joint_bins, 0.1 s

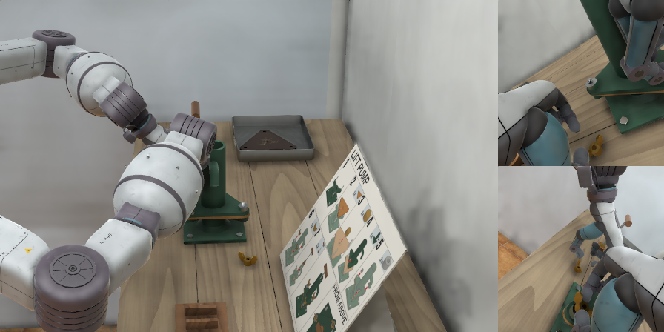R joints 106 33 -69 105 90 -66 -29, 686 62 80, 8 4 -100, -5 100 4, 4, tips 24 39 133, 27 72 135, 9 55 79. L joints 108 63 -80 130 42 -81 78, 671 228 38, 3 1 -100, -99 -15 -3, 15, tips 24 -34 133, 26 -83 136, 9 -54 93. Torso joints 283. Base. Camera 671 -1567 944, 8 90 -43, 100 -9 1

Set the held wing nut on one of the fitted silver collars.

128 128 128 128 128 128 128 10 128 127 128 128 129 128 128 128 128 126 127 127 128 126 128 129 31 128 128 128 128 128 128 128 128 128 128 128 128 128
